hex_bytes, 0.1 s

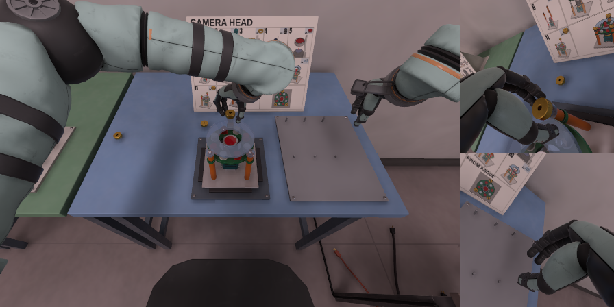R 286 305 316, 0 100 0, 35 0 94, 23, tips 13 22 105, 20 57 105, 5 57 105. L 2 359 376, -1 100 -1, 76 0 -65, 34, tips 12 -16 105, 20 -63 106, 6 -62 105. Base. Head 0 48. Camera 507, 0 82 57, 100 0 0

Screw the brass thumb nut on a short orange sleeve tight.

7F97FD7FF800800800B7D8008008008008008008008008008097FE7FA8008037C8A638067B87FD80084C800800830800800800800800800
